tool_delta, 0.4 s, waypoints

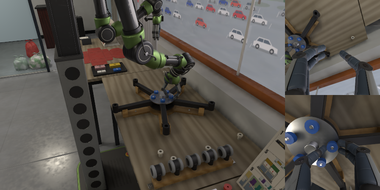R 152 645 1091, 0 100 0, 95 0 -31, 27, tips 0 -22 145, 12 21 147, -12 22 146. L 88 379 1425, 0 100 0, 30 0 96, 36, tips 0 27 145, 12 -25 146, -12 -26 146. Base. Camera 740, -2 50 86, 100 3 0

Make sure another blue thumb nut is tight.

R500500500500500500475t500535481i500471487m500472488 L500500500t500500500i500500500m500500500
